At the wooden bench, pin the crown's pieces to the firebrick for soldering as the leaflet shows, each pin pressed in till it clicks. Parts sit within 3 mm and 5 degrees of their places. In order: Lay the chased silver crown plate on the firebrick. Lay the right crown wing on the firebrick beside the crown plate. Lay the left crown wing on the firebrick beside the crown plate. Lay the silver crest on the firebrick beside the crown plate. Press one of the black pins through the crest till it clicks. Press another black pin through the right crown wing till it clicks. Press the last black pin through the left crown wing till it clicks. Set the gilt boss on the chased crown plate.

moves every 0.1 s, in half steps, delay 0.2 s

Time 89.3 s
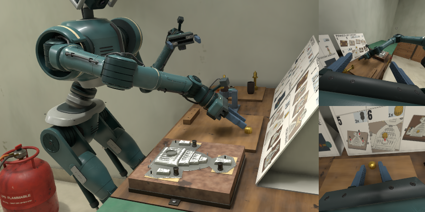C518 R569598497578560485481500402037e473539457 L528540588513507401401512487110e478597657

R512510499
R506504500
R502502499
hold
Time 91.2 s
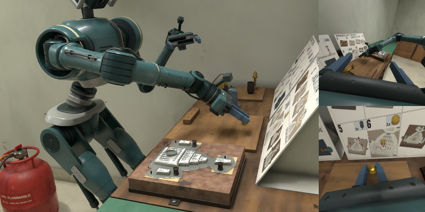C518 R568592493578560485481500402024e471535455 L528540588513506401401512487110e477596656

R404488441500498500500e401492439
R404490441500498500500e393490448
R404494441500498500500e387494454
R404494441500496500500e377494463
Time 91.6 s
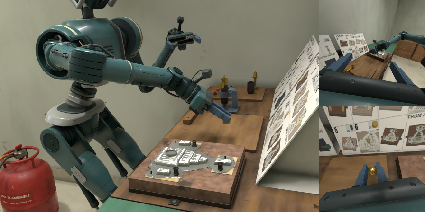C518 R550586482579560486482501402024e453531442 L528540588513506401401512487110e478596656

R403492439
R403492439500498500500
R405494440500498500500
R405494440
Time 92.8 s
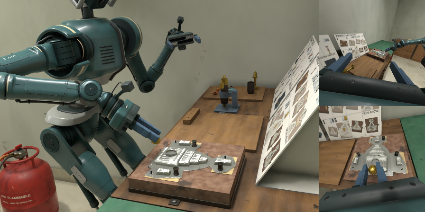C518 R496584448580559490487501401024e379535444 L528540588513507401401512487110e477596656

hold
hold
hold
hold
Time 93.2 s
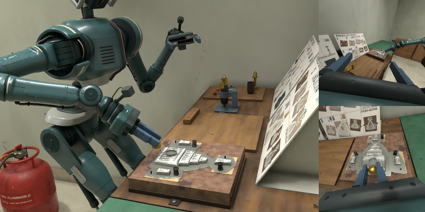C518 R497586447580559490487501401024e380535443 L528540588513507401401512487110e477596656

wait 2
R516502497
R534504494
R543508492
R540508493
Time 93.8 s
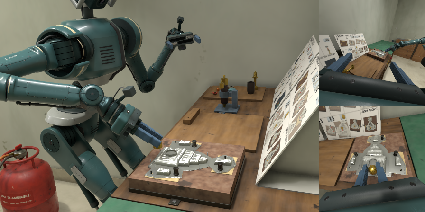C518 R499586446580559490487501401024e381535443 L528540588513506401401512487110e477596656

R528508496
R516510497
R506512498
R502512499
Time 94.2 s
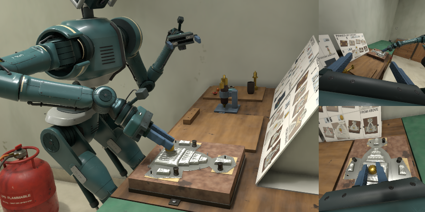C518 R506588445580559490487501401024e391534438 L528540588513507401401512487110e477596656

R500510500
R500510500
hold
hold
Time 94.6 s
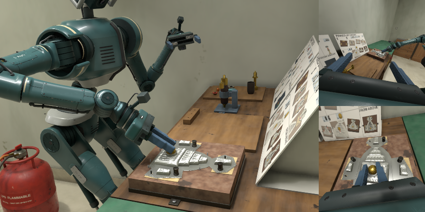C518 R506591445580559490487501401024e392533438 L528540588513507401401512487110e477596656

hold
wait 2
R500502500500498500518
hold
R500500500
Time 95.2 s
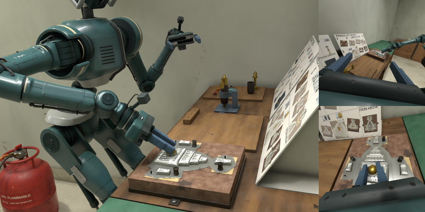C518 R506591445580559490487501401025e393533438 L528540588513507401401512487110e477596656

hold
R500490500
R500472500
R492450500
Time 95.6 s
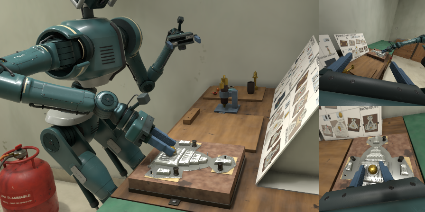C518 R506591445580559491488501401042e392533438 L528540588513507401401512487110e477596656

R478432502
R458424506
R442420509
R438426508501500502500e431522541
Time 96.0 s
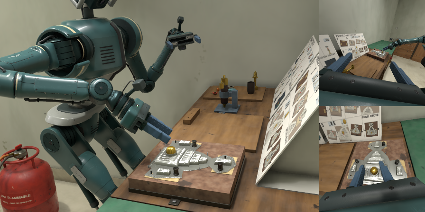C518 R503580445580559491488501401042e387534440 L528540588513507401401512487110e477596656

R443436506e438522539
R458454506
R472470504
R484484501
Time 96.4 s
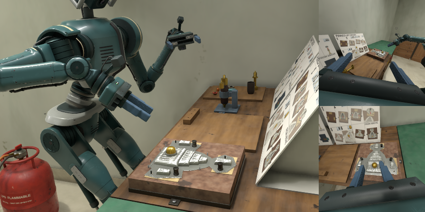C518 R491565447580559491488501401042e373537448 L528540588513506401401512487110e477596656

R494492500
hold
hold
hold
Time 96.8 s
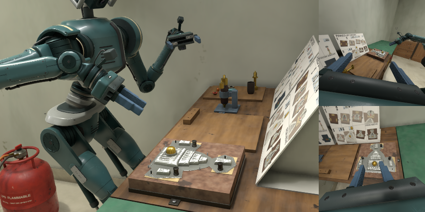C518 R488562447580560491488501401042e369538451 L528540588513507401401512487110e477596656

hold
hold
hold
hold
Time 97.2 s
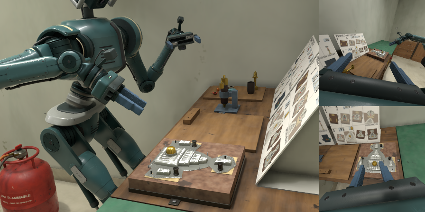C518 R488562447580560491488501401042e369538451 L528540588513507401401512487110e477596656

hold
hold
hold
hold
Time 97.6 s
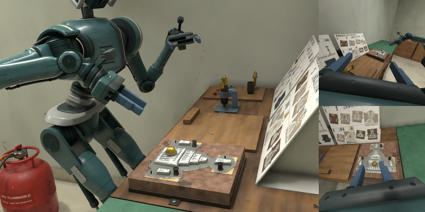C518 R488562447580560491488501401042e369538451 L528540588513507401401512487110e477596656

done
